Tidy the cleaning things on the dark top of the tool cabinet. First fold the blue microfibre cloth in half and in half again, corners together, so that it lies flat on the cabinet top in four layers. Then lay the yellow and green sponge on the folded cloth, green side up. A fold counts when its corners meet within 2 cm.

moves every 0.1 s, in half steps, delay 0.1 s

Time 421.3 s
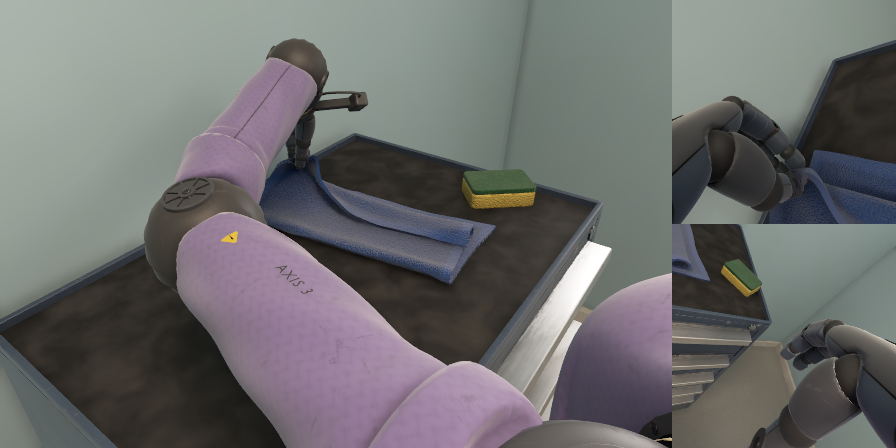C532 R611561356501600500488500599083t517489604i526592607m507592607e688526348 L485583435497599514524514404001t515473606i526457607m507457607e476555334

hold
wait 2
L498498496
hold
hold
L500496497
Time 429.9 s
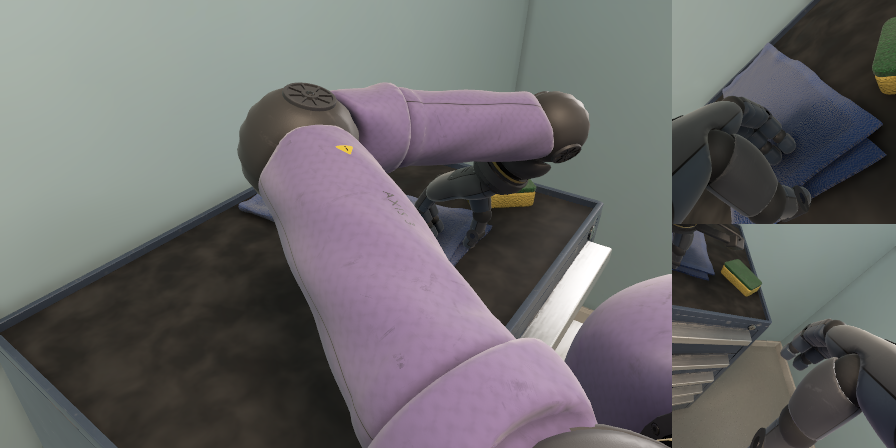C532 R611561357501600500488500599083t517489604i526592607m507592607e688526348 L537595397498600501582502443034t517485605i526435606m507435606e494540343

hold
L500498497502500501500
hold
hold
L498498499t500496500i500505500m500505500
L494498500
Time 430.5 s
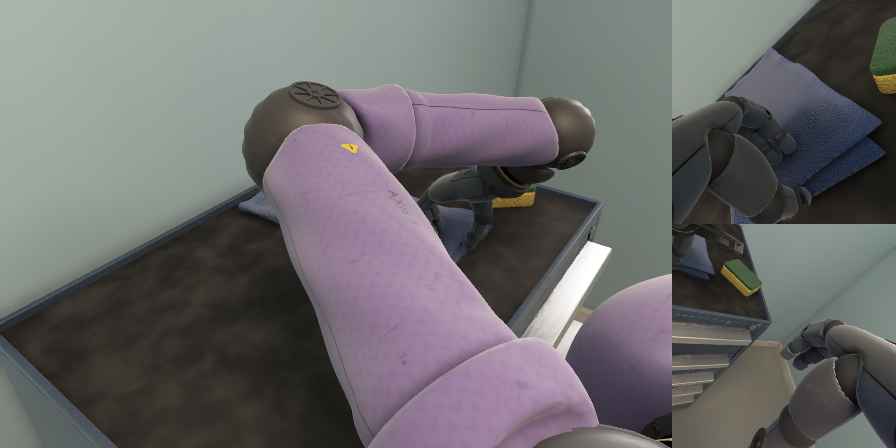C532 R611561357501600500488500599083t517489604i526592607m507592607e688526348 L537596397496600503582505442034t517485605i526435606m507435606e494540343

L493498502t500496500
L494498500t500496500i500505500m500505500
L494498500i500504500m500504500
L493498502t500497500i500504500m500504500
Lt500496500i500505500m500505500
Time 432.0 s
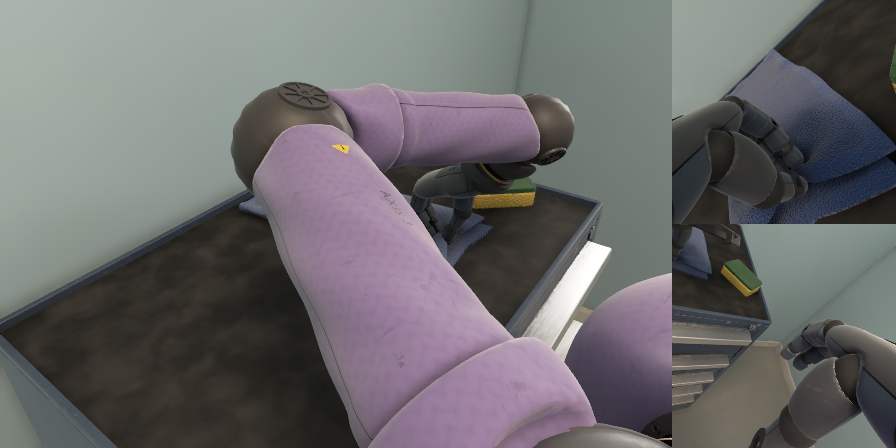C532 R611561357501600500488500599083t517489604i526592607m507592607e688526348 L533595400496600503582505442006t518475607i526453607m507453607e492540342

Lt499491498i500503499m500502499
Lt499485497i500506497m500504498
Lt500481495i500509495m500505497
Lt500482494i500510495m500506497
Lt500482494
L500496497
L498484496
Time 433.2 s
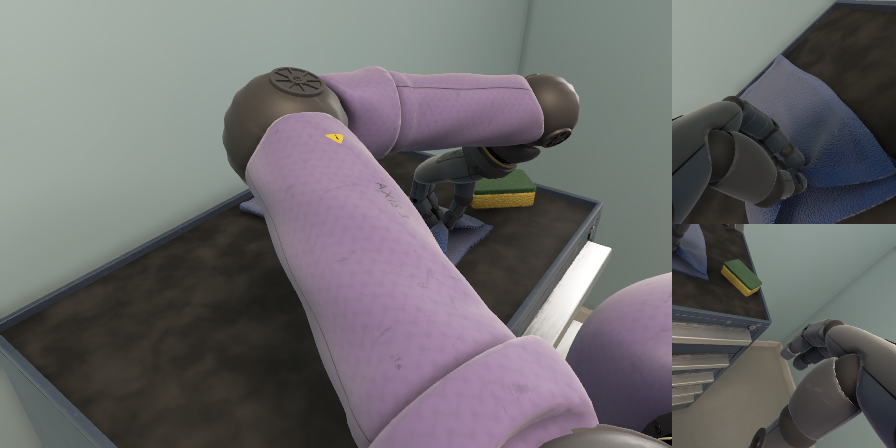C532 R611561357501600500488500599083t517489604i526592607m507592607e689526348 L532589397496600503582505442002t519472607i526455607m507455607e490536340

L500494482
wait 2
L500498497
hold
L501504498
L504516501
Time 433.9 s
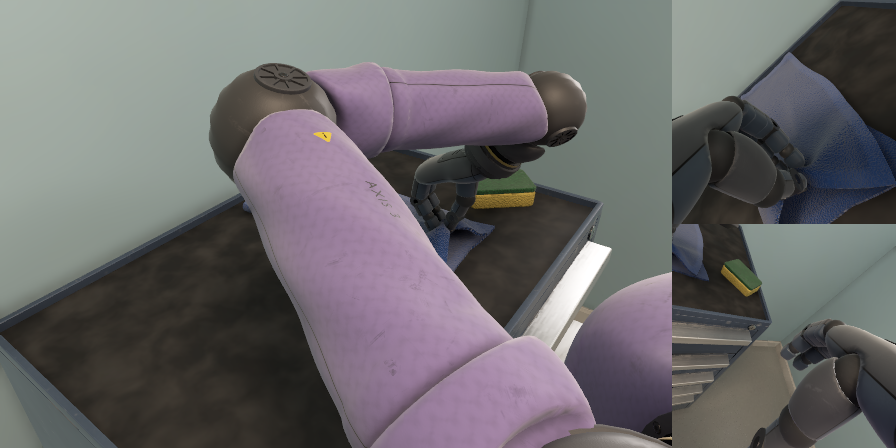C532 R611561357501600500488500599083t517489604i526592607m507592607e689526348 L532588394496600503582505442002t519472607i526455607m507455607e489536340

L505526504
L505528504
L503522503
hold
hold
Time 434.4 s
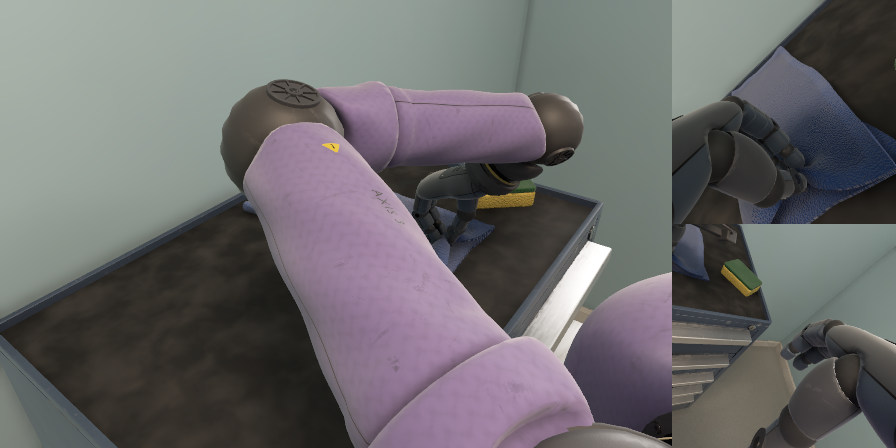C532 R611561357501600500488500599083t517489604i526592607m507592607e688526348 L533595396496600503582505442002t519472607i526455607m507455607e491540341

hold
Lt499486495i500507496m500503498
Lt499498498i500495499m500492500
Lt498512500i500481500m500484500
Lt498517500i500478500m500481500
Lt499518499i500481499m500484499
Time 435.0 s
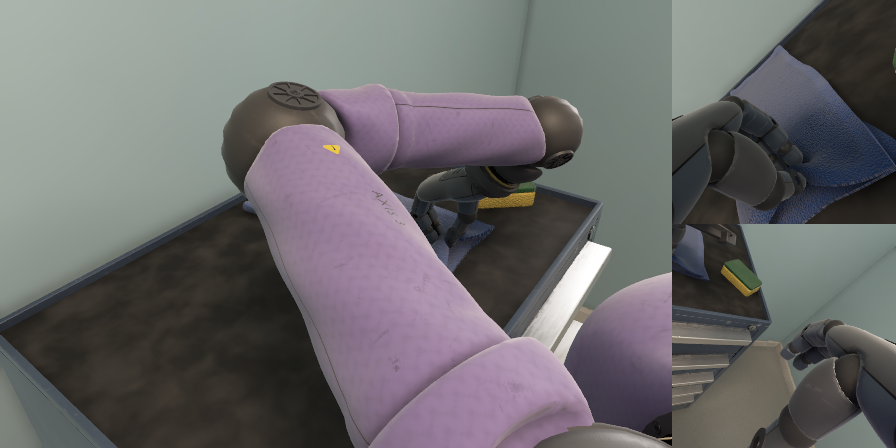C532 R611561357501600500488500599083t517489604i526592607m507592607e688526348 L533595396496600503582505442016t518476606i526444607m507444607e491540341

Lt500510499i500490499m500490499
Lt500504499
hold
hold
hold
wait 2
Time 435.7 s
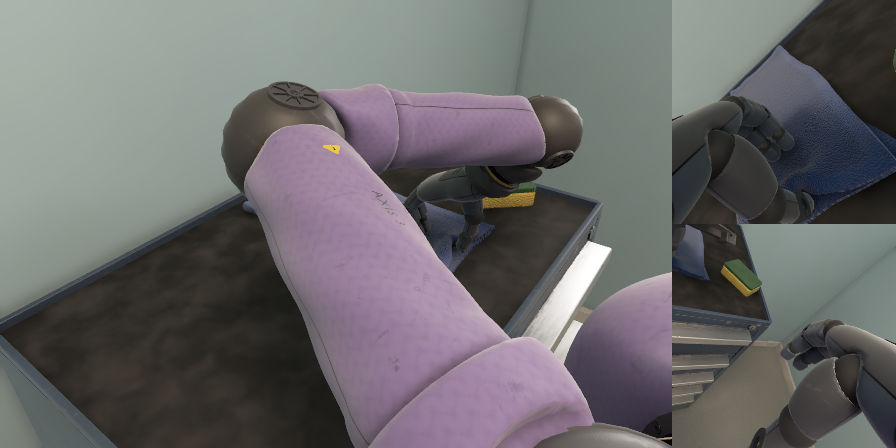C532 R611561357501600500488500599083t517489604i526592607m507592607e688526348 L533595396496600503582505442043t517489605i526431606m507431606e491540341

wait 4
L503488497
L504472498e508480499
L511460494498498499500e508480499
L522462487497498495500e511486502
L520474486495500493500
L511486491
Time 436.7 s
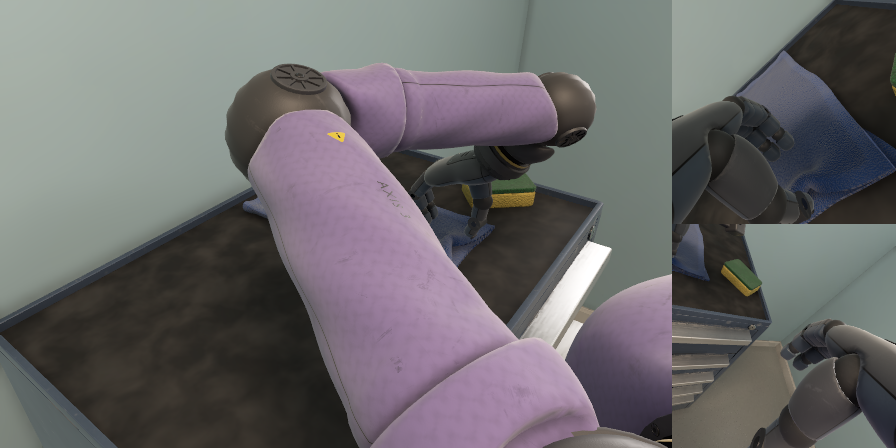C532 R611562357501600500488500599083t517489604i526592607m507592607e688526348 L537588394498600501582502443043t517489605i526431606m507431606e492535341

hold
hold
hold
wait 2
L498508499505500504500
L497520497508500509500
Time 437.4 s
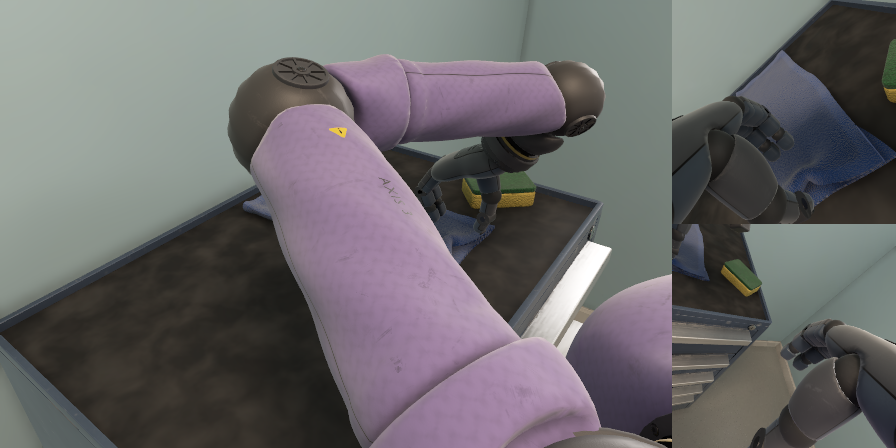C532 R611561357501600500488500599083t517489604i526592607m507592607e688526348 L537587394499600501582501443043t517489605i526431606m507431606e492535341

L497526497508500512500
L497526497508500512500
L497522497506500508500
L498518499505500504500
L498514499503500503500
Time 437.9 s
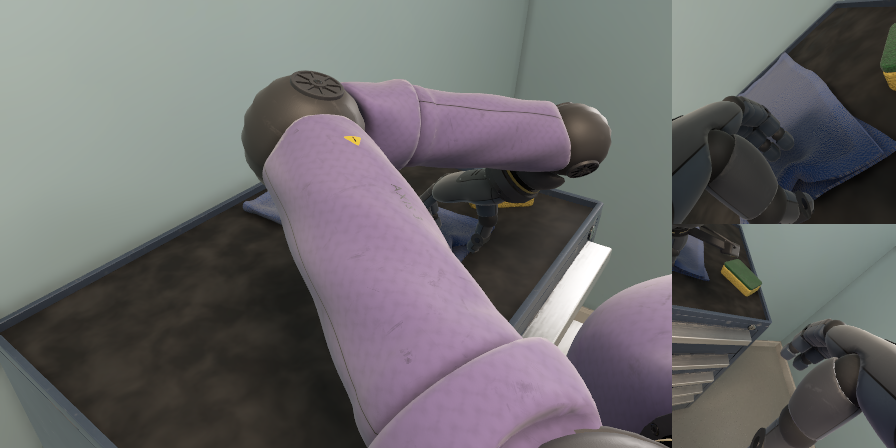C532 R611561357501600500488500599083t517489604i526592607m507592607e688526348 L536594394490599507581512443043t517489605i526431606m507431606e494538343

L500510497
L500506497
L498504499
hold
L498504499t500500501
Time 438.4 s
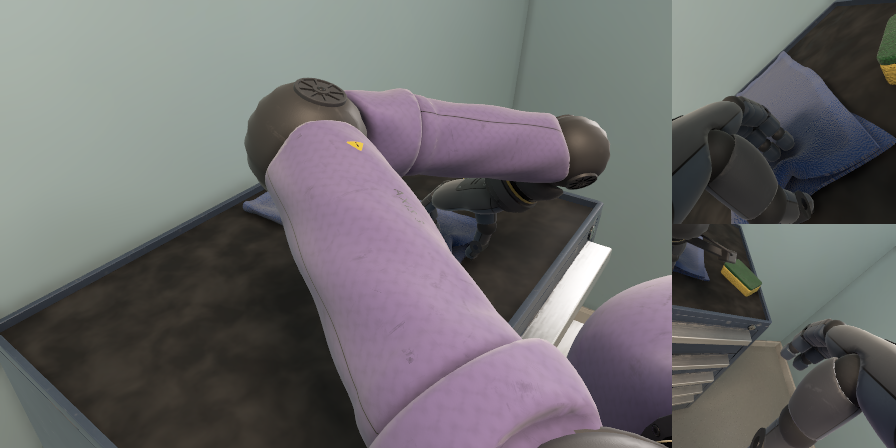C532 R611561356501600500488500599083t517489604i526592607m507592607e688526348 L536596394489599508581513443043t516489605i526431606m507431606e495540343

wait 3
Lt501500500
Lt501496500i500503500m500503500
L497504497t501495500i500505500m500505500
L494502500
L492502501i500505500m500505500
L492502501t500495500i500505500m500505500
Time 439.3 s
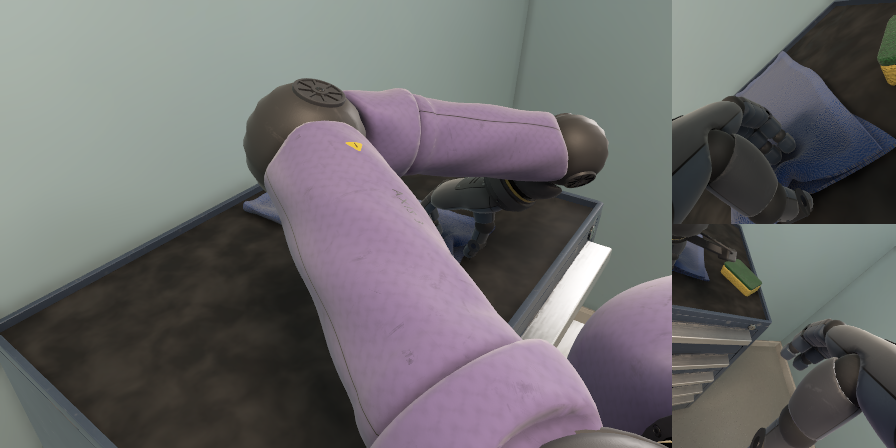C532 R611562357501600500488500599083t517489604i526592607m507592607e688526348 L536596395490599508581513443036t517487606i526435606m507435606e494540343

L493502502i500505500m500505500
L492500503t500495500i500505500m500505500
L493500502t500495500i500505500m500505500
L493500502t500494500i500505500m500505500
L493500502t500494500i500505500m500505500
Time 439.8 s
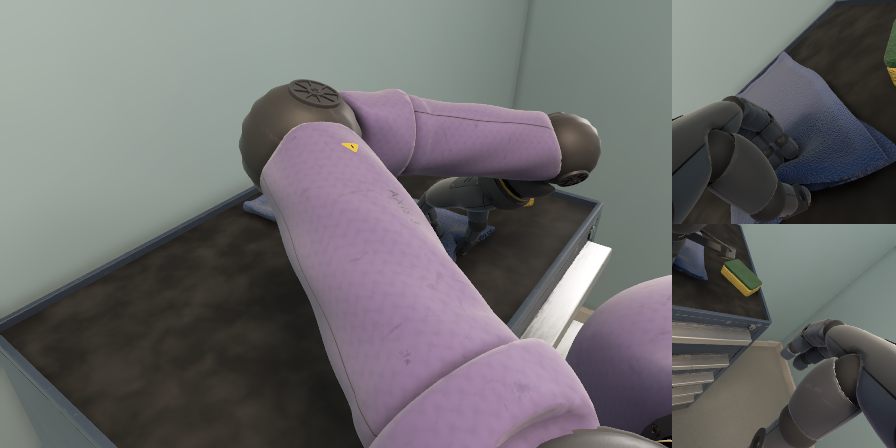C532 R611561357501600500488500599083t517489604i526592607m507592607e688526348 L534596396489599508581514443024t517482606i526443607m507443607e494540343

L493500502t500494500i500505500m500505500
L493502502t500494499i500505500m500505500
L494500500t500494499i500505500m500505500
L494500500t500494500i500505500m500505500
L494500500i500505500m500505500
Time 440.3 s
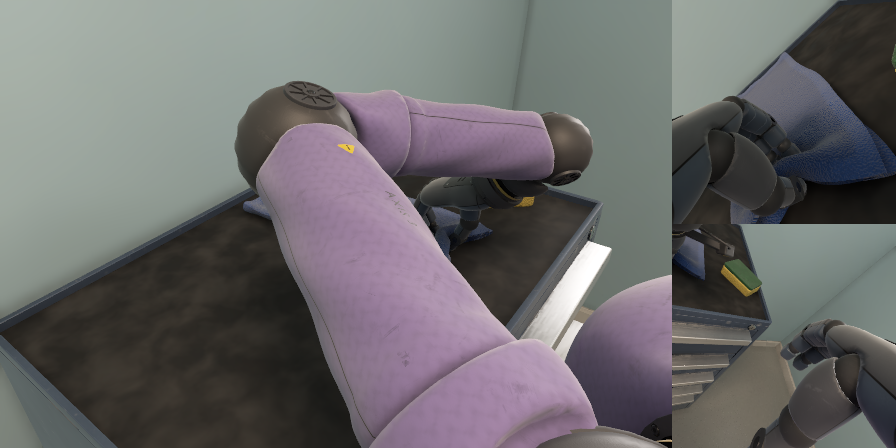C532 R611561357501600500488500599083t517489604i526592607m507592607e688526348 L533596397489599508581514443009t517474606i526450607m507450607e493540342

L494502500t500495500i500505500m500505500
L493502502t500493500i500505500m500505500
L493502502t500497500i500506500m500506500
L493502502t500497499i500506500m500506500
L494502500t500492498i500503499m500502499
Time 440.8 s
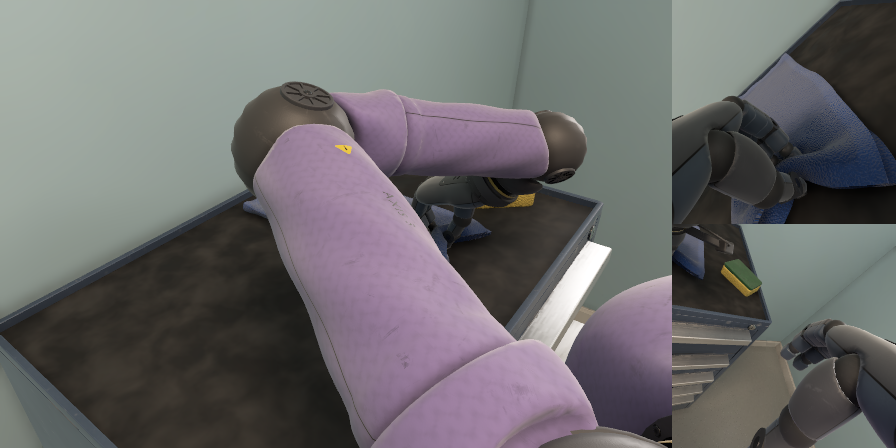C532 R611561356501600500488500599083t517489604i526592607m507592607e688526348 L532596398489599508581514443005t517476607i526455608m507455608e492540342

Lt501485497i500505497m500503498
Lt501480495i500508495m500504497
Lt501479494i500510495m500506497
hold
hold
L488476505497500497500
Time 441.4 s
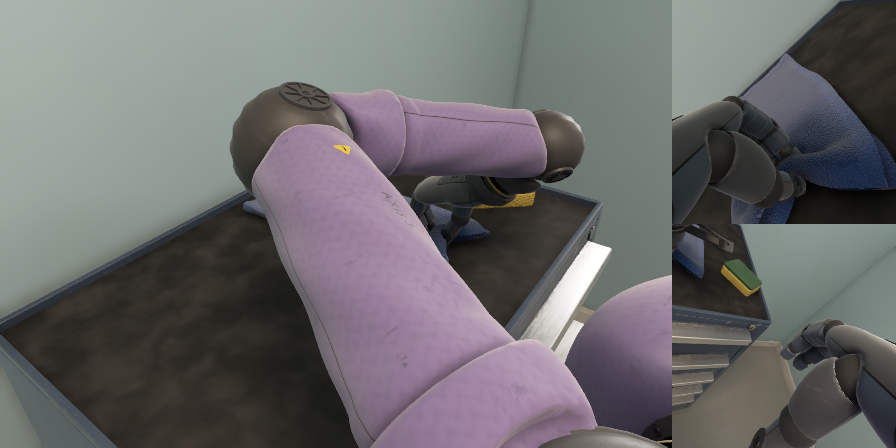C532 R611561356501600500488500599083t517489604i526592607m507592607e688526348 L531596398489599508581514443003t517473607i526454607m507454607e492540342

L474452515495502496500
L465430522495502493500
L459418526494502492500
L451418532494502492500
L443428538494502492500e487476484
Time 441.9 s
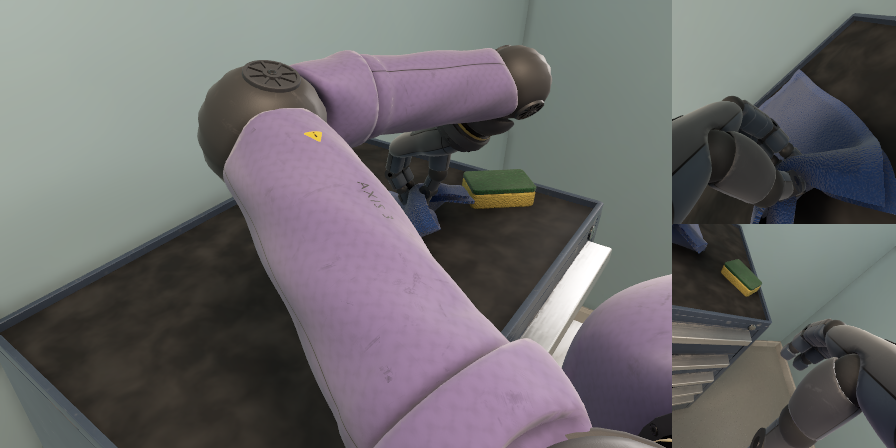C532 R611561356501600500488500599083t517489604i526592607m507592607e688526348 L522579404495600503581506441003t517473607i526454607m507454607e487534338

L432448545495502490500e491484489
L424468551495502490500
L419494554494500492500
L422514554495502493500
L429532549495502493500
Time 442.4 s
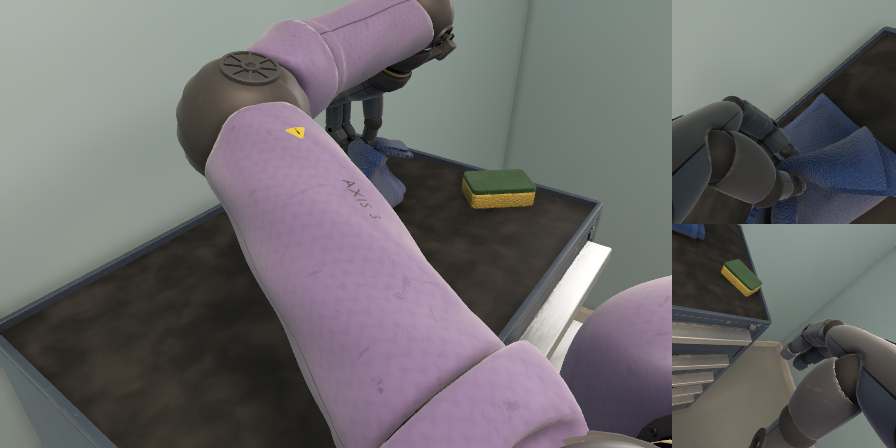C532 R611561357501600500488500599083t517489604i526592607m507592607e688526348 L502573419504600497580495440003t517473607i526454607m507454607e485534337

L434542543495502493500
L447544534497502495500
L464536524498502496500
L481518510
L494504500500500500500
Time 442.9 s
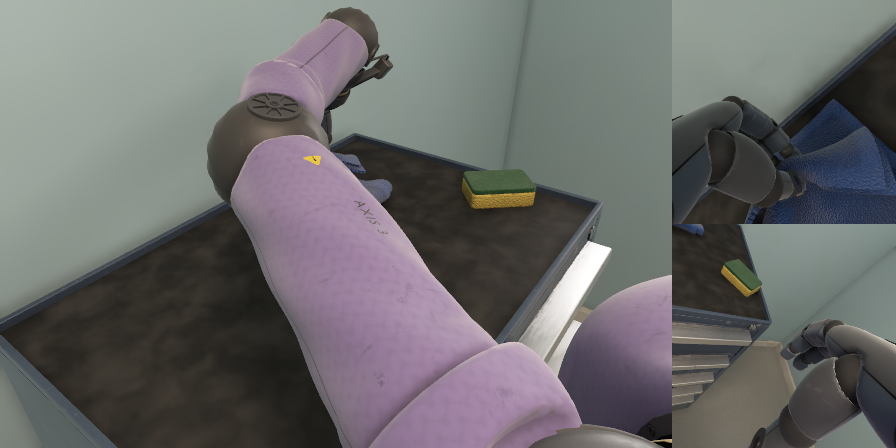C532 R611561357501600500488500599083t517489604i526592607m507592607e688526348 L490583427508599493579489439003t517473607i526454607m507454607e488541340

hold
hold
hold
hold
L503496497
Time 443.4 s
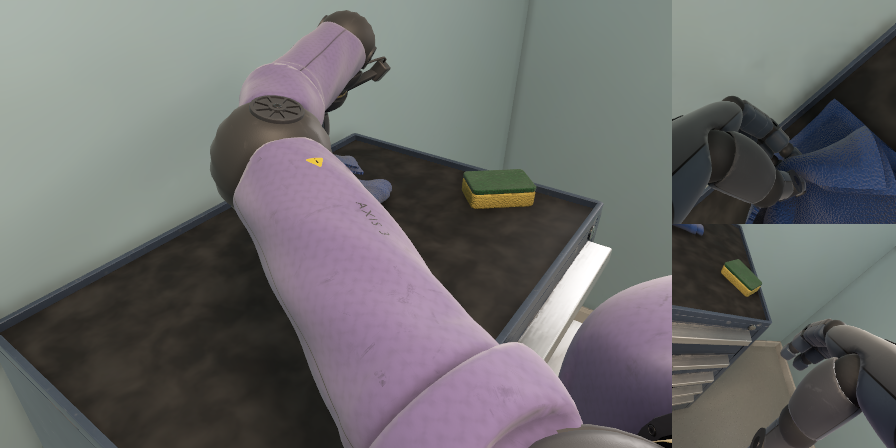C532 R611561357501600500488500599083t517489604i526592607m507592607e688526348 L490583428508599493579489439003t517473607i526454607m507454607e488542341

hold
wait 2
L493512508498500496500
L487528518495498493500
L486534519494498492500
L487528518495500493500
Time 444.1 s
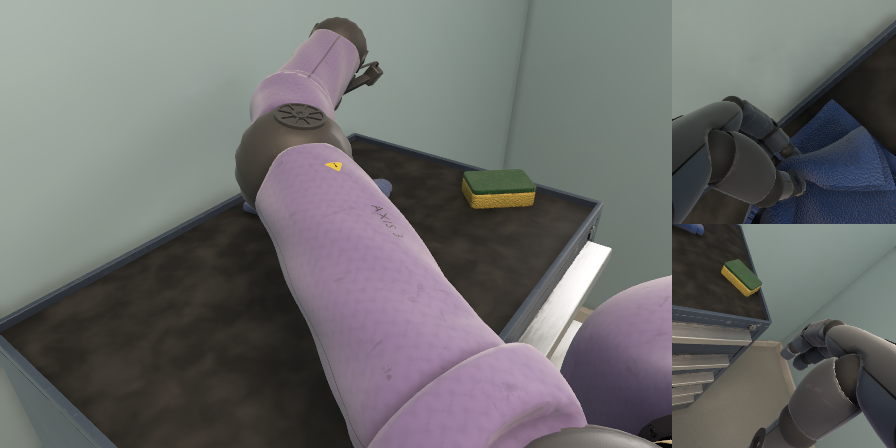C532 R611562357501600500488500599083t517489604i526592607m507592607e688526348 L488589431513599490579484440003t517473607i526454607m507454607e495546344

L491516508
L498504499
L498498493500498500500
L501498493
hold
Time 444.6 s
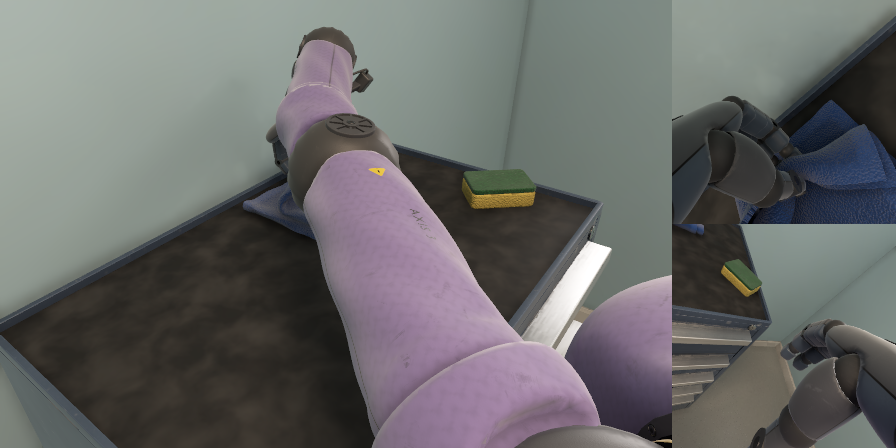C532 R611561356501600500488500599083t517489604i526592607m507592607e688526348 L486591433514598489579482441003t517473607i526454607m507454607e502548347

hold
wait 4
Lt501484495i500507496m500504498
Lt500496498i500495499m500493500
Lt500508498i500484499m500487499
Lt500512499i500482499m500485499
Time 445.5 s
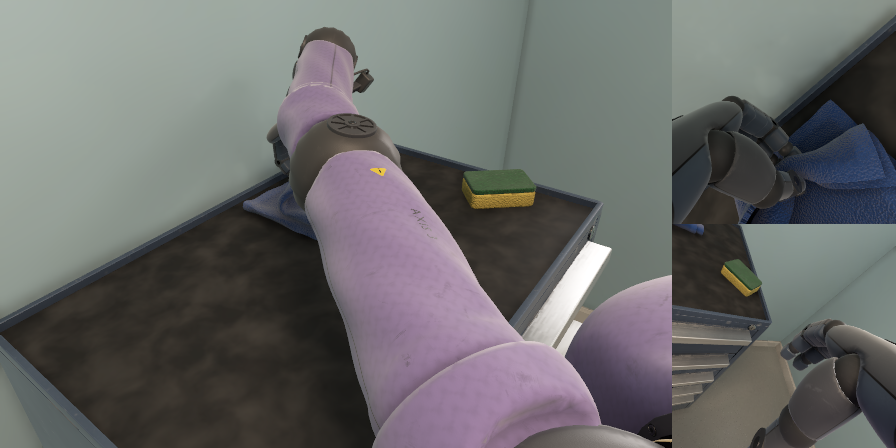C532 R611561357501600500488500599083t517489604i526592607m507592607e688526348 L487591433514598489579482441006t517472606i526451607m507451607e502548347

Lt500515499i500484499m500485499
Lt500508500i500492500m500492500
Lt500503500
hold
hold
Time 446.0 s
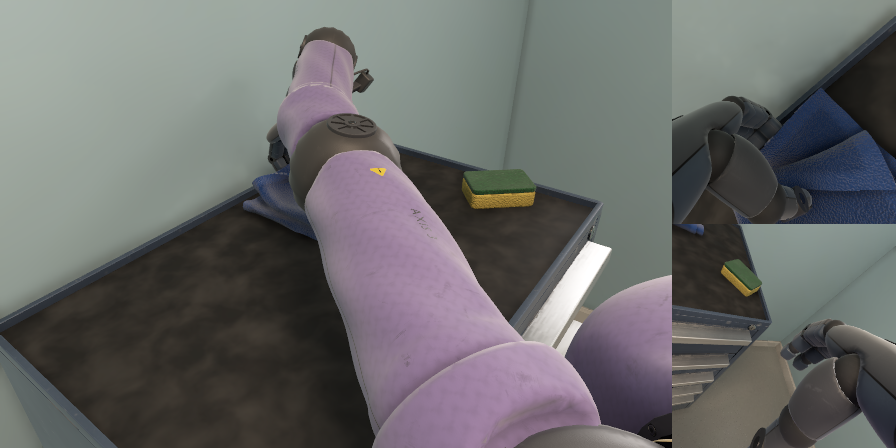C532 R611561357501600500488500599083t517489604i526592607m507592607e688526348 L487591433514598489579482441036t517486606i526434607m507434607e502548347

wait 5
L494492498505500507500
L485486505513502516500
L478480510517502523500
L478474510519500524500
L484466510519500524500
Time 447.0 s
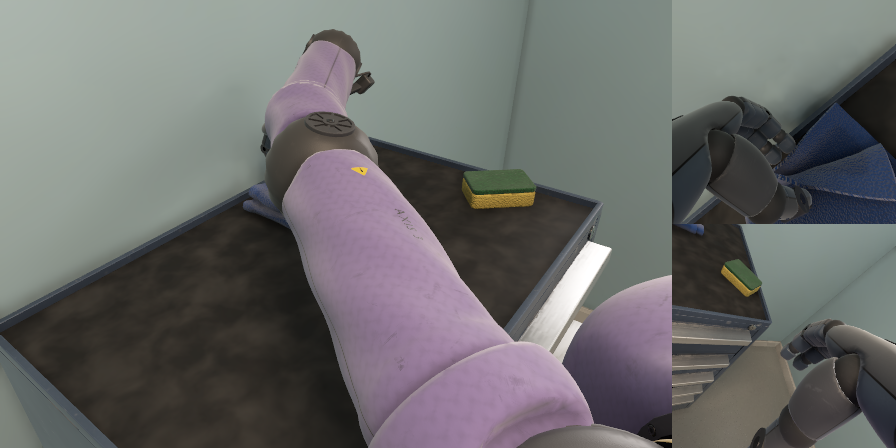C532 R611561357501600500488500599083t517489604i526592607m507592607e688526348 L482588436499600500580501440036t517486606i526434607m507434607e496546345

L488460505516500522500e492480493
L493458502511500515500e503478497
L496454499
L500466497
hold
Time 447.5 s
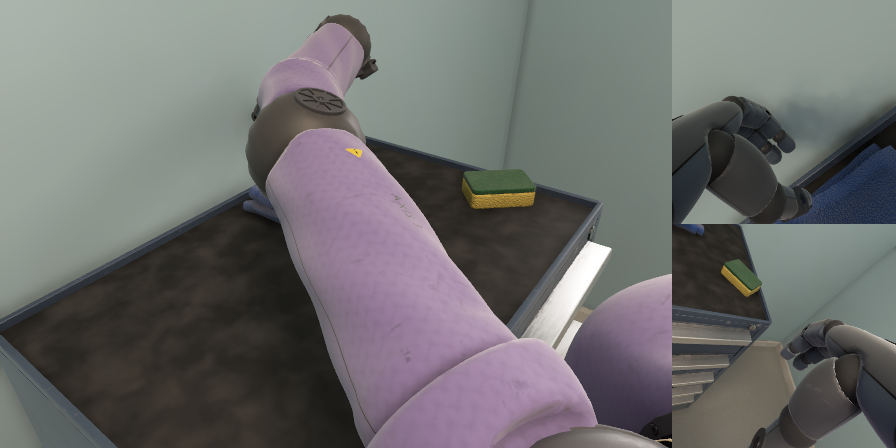C532 R611561356501600500488500599083t517489604i526592607m507592607e688526348 L480577438488599509579515441036t517486606i526434607m507434607e495541344

L501496496
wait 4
L500498494
hold
hold
L503498497501502498500
